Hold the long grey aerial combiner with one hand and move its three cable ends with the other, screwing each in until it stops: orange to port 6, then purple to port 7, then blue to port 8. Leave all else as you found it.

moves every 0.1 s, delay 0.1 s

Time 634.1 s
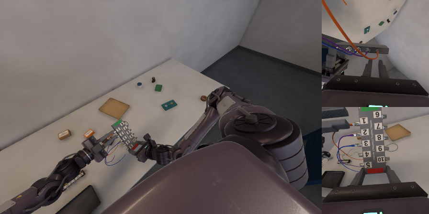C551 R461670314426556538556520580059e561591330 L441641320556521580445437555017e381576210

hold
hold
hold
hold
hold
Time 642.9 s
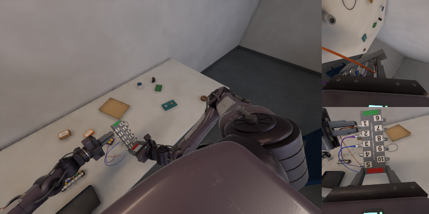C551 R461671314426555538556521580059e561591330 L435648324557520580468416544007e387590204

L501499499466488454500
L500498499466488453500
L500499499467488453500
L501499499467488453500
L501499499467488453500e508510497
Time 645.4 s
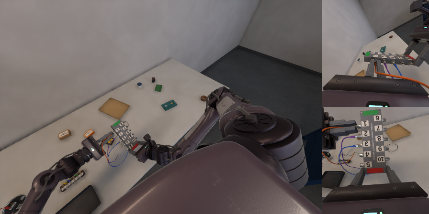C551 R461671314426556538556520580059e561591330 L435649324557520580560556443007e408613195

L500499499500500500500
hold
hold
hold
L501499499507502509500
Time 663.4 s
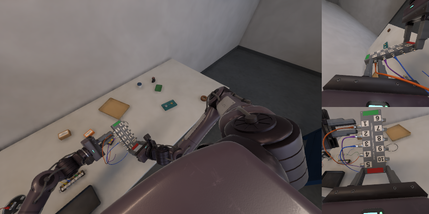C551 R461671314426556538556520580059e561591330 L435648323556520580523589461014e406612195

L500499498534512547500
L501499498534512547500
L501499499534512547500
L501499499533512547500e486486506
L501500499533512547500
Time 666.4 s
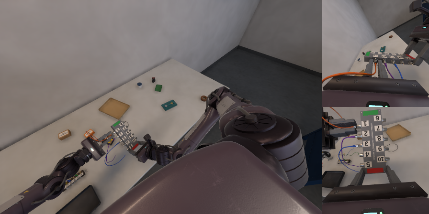C551 R462671314426556538556520580059e561591330 L435648323557521580560557443014e384581213

hold
hold
hold
hold
hold
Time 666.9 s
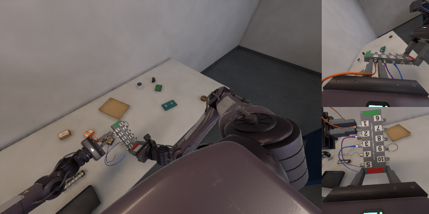C551 R462671314426556538556520580059e561591330 L435648323557521580560556443014e384581213

L501499498500500500486
hold
hold
hold
L500499499499500499500
L500499499489496485500e501502501
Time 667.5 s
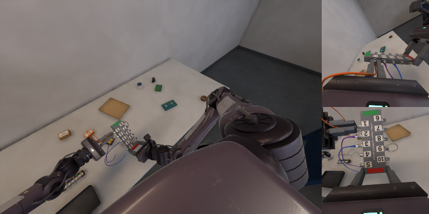C551 R462671314426556538556520580059e561591330 L435648323557521580560556443007e384581212

L500499499477491467500
L501500499470489457500
L501499499468489455500
L501499498468489456500
L501499498468488456500
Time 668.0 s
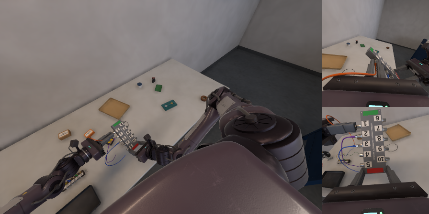C551 R462671314426556538556520580059e561591330 L435648323557520580582477447007e385584209

L501500499468488455500
L501499499468489455500e504509495
L501499499468489455500
L501499499468489456500
L501499498468489455500
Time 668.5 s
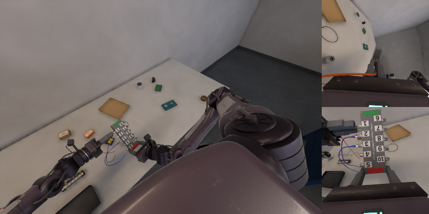C551 R462671314426556538556520580059e561591330 L435648323557520580533406501007e387590204

L501499498468489455500
L501499498468489455500
L501499499468489455500e506509496
L501499499467489455500
L501499499468489456500
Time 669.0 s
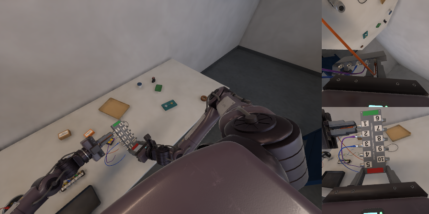C551 R462670314426555538556520580059e561591330 L435648323557520580449433553007e391595200

L501499499468489456500
L501498498468488455500
L500499498468488455500
L500499499468489455500e508509499
L500498500468489455500
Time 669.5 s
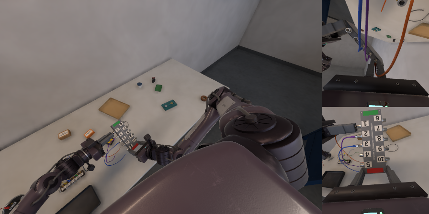C551 R461670314426555538556520580059e561591330 L435648323556520580419530550007e396602196

L500498499468489456500
L500499499468488456500
L500499499468488455500
L500499499469488455500
L500498499469488456500e511510501
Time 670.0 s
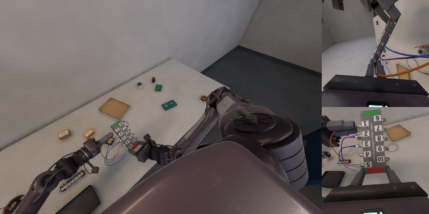C551 R461670314426556538556520580059e561591330 L435648323557521580474596494007e402608195

L499498499468488455500
L499499499468488455500
L500499499468488455500
L500499499469489457500e524516506
L500499499480492471500
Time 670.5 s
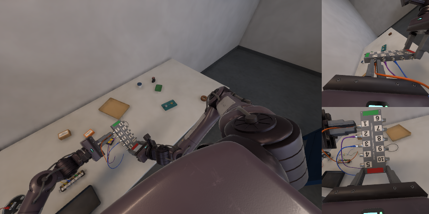C551 R461670314426556538556520580059e561591330 L435648323557521580556562444007e410614195

L500499499492497488500e511507504
hold
hold
hold
hold
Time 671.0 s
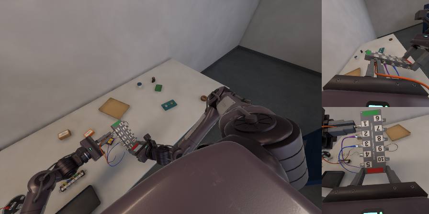C551 R462670314426556538556520580059e561591330 L434648323557520580568543441007e415618196

hold
hold
hold
hold
hold
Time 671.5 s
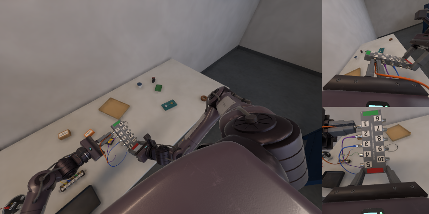C551 R461670314426556538556520580059e561591330 L435648323557520580568543441007e415618196

hold
hold
hold
hold
hold
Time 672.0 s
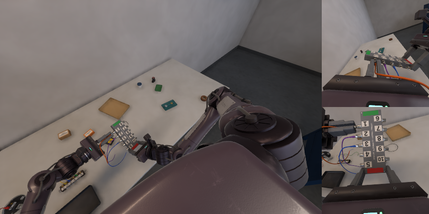C551 R461670314426556538556520580059e561591330 L435648323557520580568543440007e415618196

hold
hold
hold
hold
hold
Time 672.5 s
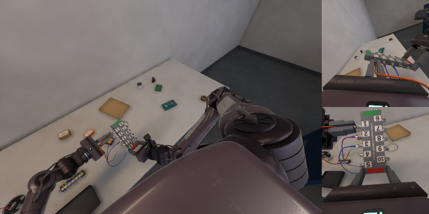C551 R461670314426556538556520580059e561591330 L435648323557520580568543440007e415618196

hold
L500499498502500503500
L499498496504501506500e502501500
L497497493507502509500e503501498
L497495490509503513500e499498494
R501499500502499501500 L496490483512504517500
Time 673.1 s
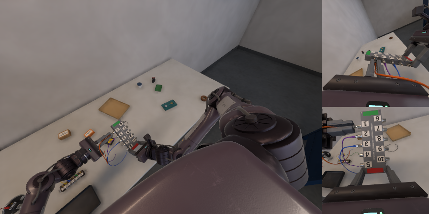C551 R461670314426556538556520580059e561591330 L434648322556520580563552442007e416618195

R501498502504497501500 L495484477515505520500
R503498505507493500500e507496500 L495480473515506521500
R504497509511489500500e513494499 L496479472514505520500
R506497513515485500500 L500484477511504515500
R507496517518482499500 L504491484507503509500
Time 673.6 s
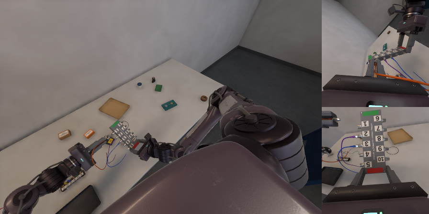C551 R462670317422552535547512587059e565589330 L431640310556521580533583455007e412613182

R506495521520479497500e515482504 L506498490
R505493523522477496500e516479504 L507502493501500501500
R503491523522476495500 L508503493
R501489523521476493500e509476505 L508503492
R498488522520476493500e510479503 L508503493
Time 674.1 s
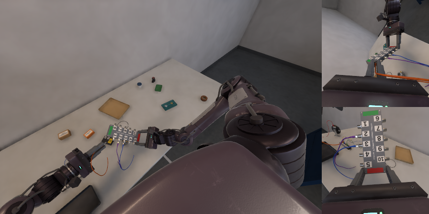C551 R465668328414548519506473596059e571579333 L434638304556521580525588460007e412611175

R496486520520476493500e503480505 L508503493
R494485519521476493500 L508503493
R491483519521476493500 L507503493
R489483516520476492500 L507503493
R487481513520476492500 L507503493501501501500
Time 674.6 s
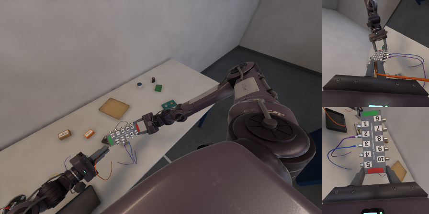C551 R462661340418558499458441569059e572567336 L438640301556521580525588460007e414611172

R486480511520476492500 L508503492
R484480509520476493500 L508502492
R483480506520476493500e476485509 L507502493
R483481503520476492500e472483509 L508503493
R482481500520476492500e469481507 L508503493
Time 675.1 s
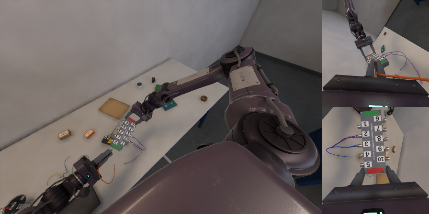C551 R454652346432573489427434514059e562557341 L442642298556521580524589461007e416610169

R481482498520476492500e465479506 L507503493
R481482495520476492500e464478504 L507503493
R482483492519476493500e463477501 L508503494500500499500
R484486490519477493500 L508505497498499497500
R485487489518478493500 L507506502496498495500
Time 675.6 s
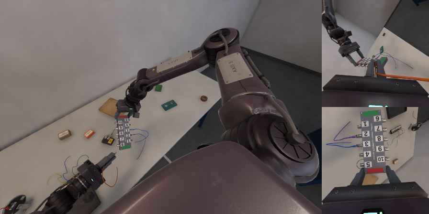C551 R444643345449586493425452454059e544544343 L446644295556520580524589460007e418610166

R487489489515481493500 L506508508494498491500
R490491491512485495500 L505509513491497488500
R494493494508490496500 L504510515490496486500
R497495495505494497500 L504510515490496486500
R499497497502496499500 L503510513490497486500
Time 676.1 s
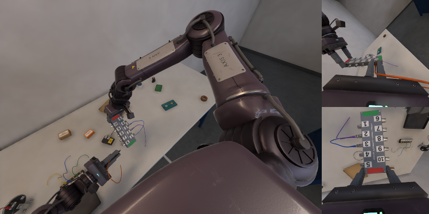C551 R437638341460592503442477422059e530535341 L449649300556520580542577451007e422615172

R501498498 L501510511490497486500
L500510509490496486500
L499508508491496488500
L499506505493498491500
R501498499500500499500 L499503503495499494500
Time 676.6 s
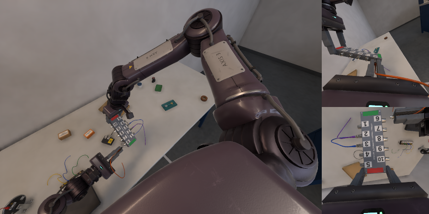C551 R437637340461592503444479420059e529535340 L449655306556520580563553443007e426619179

L499501501
hold
hold
hold
hold
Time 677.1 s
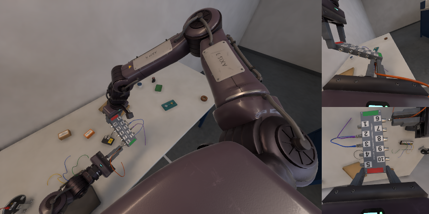C551 R437637340461592503444480419059e528534340 L448656308557521580566547441007e426620181

hold
hold
L501500500500499500500
L502500500
L503500501
L503500502
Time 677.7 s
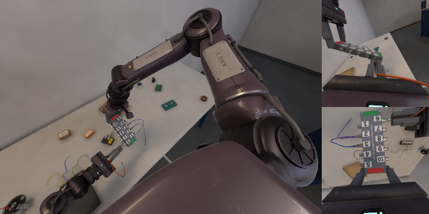C551 R437637340461592503444480420059e528534340 L448656308556521580567547442007e426620181

L503500503500499501500
R501499499 L503500503
L503500502
L503500502
hold
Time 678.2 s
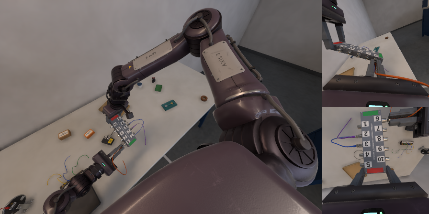C551 R437637340461592503444480420059e528534340 L450657310555521581567547442007e427621182

L502499500
L501499500
hold
hold
hold
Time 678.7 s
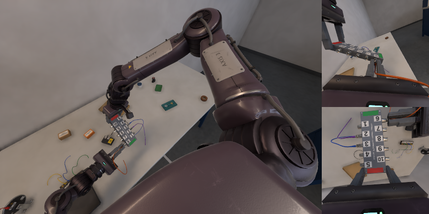C551 R437637340461592503444480419059e528534340 L450657310555521581567547442007e428621183

hold
hold
hold
hold
L501499499503501503500
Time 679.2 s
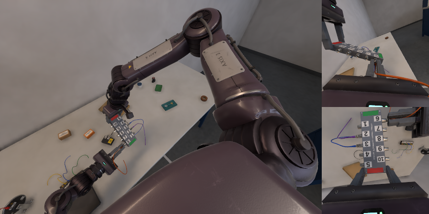C551 R437637340461592503444480419059e528534340 L450657310555521581567547442007e428621183

L501499499514506520500
L501499499526510538500e479492501
L501499500532512546500
L500499499533512547500
L501499499533512547500
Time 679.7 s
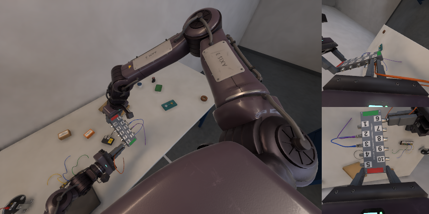C551 R437637340462592503445480419059e528534340 L450657310555521581518591464007e421618182

L501499499533512548500
L501499500533512548500
L501498500533512548500
L501498500533512547500
L501499500533512547500e482489508
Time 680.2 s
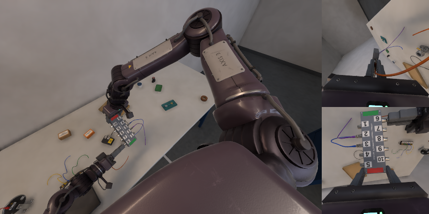C551 R437637340462592503445480419059e528534340 L450657310555521581435571526007e412613183

L501499499533512548500
L501498499533512548500
L501498500533512547500
L501499500533512547500
L501499500533512547500
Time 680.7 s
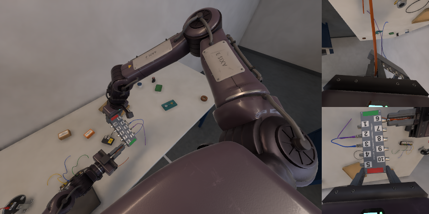C551 R437637340462592503445480419059e528534340 L450657310555521581425470559007e403607186

L501499499533512547500
L501499499533512548500
L502499499533512547500
L502499499533512547500
L501499499533512548500
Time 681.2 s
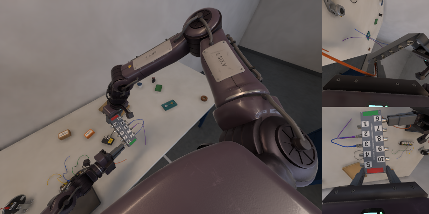C551 R437637340462592503445480419059e528534340 L450657310555521581500403525007e398602189

L501499499533512548500e490490512
L502499499533513547500
L501500499533513547500
L501500499533512548500
L501500499533512548500
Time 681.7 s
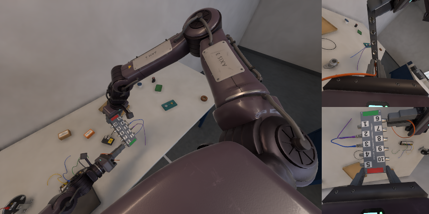C551 R437638340462592503444480419059e528534340 L450657310555521581575446462007e393597194

L502499499533512547500
L502499499532512547500
L501499499530512544500
L501500499519508527500
L501500499507503510500
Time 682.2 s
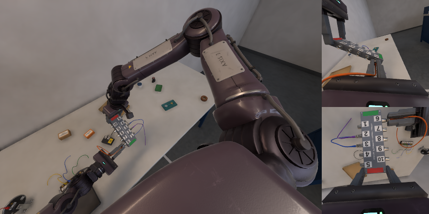C551 R437637340462592503444480419059e528534340 L450657310555521581569543442007e389593198

hold
hold
hold
hold
hold
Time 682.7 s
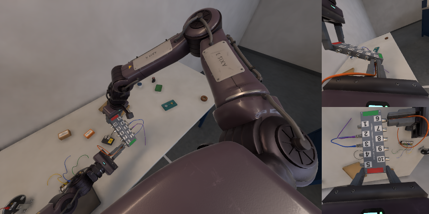C551 R437637340462592503444480419059e528534340 L450657310555521581566547442007e389593199

hold
hold
hold
hold
L501499499500500500510
L501499499500500500507
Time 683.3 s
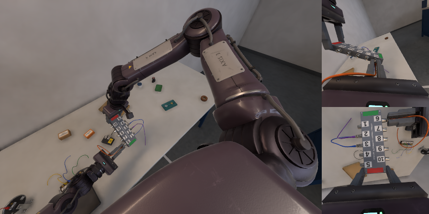C551 R437638340462592503444480419059e529534340 L450657310555521581567547442007e389593199

hold
hold
hold
hold
L501499499497499496500
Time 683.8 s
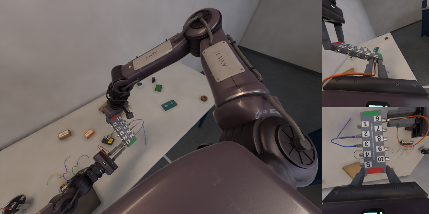C551 R437637340461592503444480419059e529534340 L450657310556521581567547442014e389593199

L501499499485494478500
L501500499473490461500
L501500499468488454500
L501499499467488453500e505507494
L501499499467488453500
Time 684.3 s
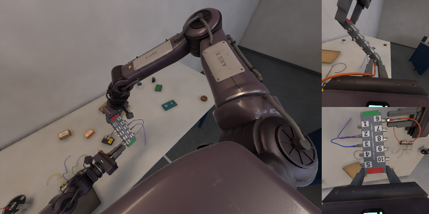C551 R437637340461592503444480419059e529534340 L450657310555521581583478449014e391596196

L501499500467488453500
L501499499467487453500
L501499499467487452500
L501499499467488453500
L501499499467488453500
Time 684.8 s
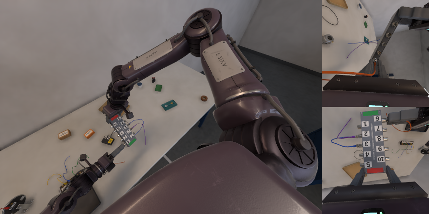C551 R437637340461592503444480420059e529534340 L450657310555521581530405504014e395600191

L501499499467488453500
L501500499467488452500e508508496
L501499500467487453500
L501499500467488453500
L501499499468488453500
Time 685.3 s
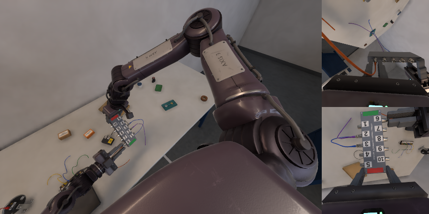C551 R437637340461592503444480420059e529534340 L450656310555521581443439555014e400604187

L501500499467488453500
L501499499467488453500
L501499499467487453500
L500500499467488453500
L501499499468488453500e512509500
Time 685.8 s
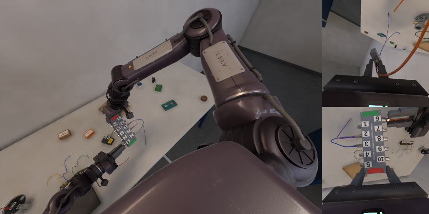C551 R437637340461592503444480419059e529534340 L450657310555521581421543543014e407610184

L501499499467488453500
L501499500467488453500
L501500499467488453500
L501499499468488453500
L501499499468487453500
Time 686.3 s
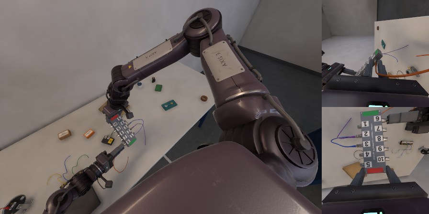C551 R437637340461592503444480419059e528534340 L450657310556521580488598483014e415615182

L501499499467487452500
L501499499467488452500e517508505
L501499500470489457500
L500500500482494475500
L500500499495498492500
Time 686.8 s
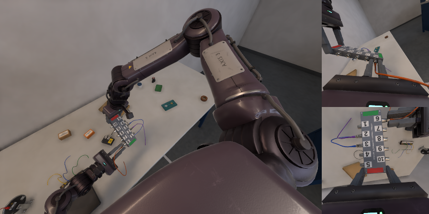C551 R436638340461592503444480419059e528535340 L450657310555521581565549442014e426620183

hold
L501499499
hold
hold
hold
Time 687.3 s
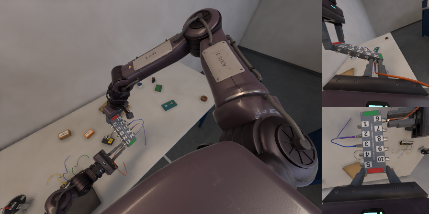C551 R437638340461592503444480419059e528535340 L450657310555521581567547442014e427621183

L501499500
hold
L501499499
hold
hold
